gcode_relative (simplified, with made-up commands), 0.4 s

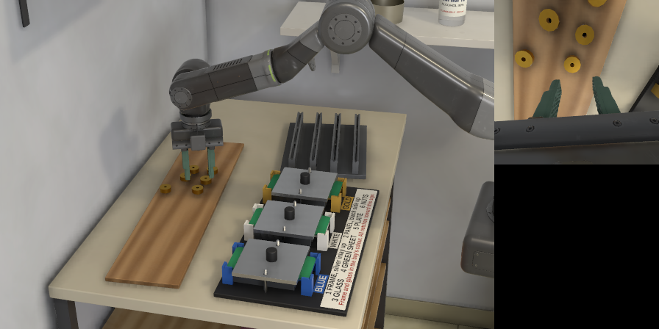R 764 77 71, -1 1 -100, -87 -49 0, 42. Base. Camera 17 1526 948, 35 -81 -47, -92 -39 -2

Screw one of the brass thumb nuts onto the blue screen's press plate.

G91 G1 X10.5 Y-10.4 Z-0.6 A0.0 B-0.2 C0.2 S41.9
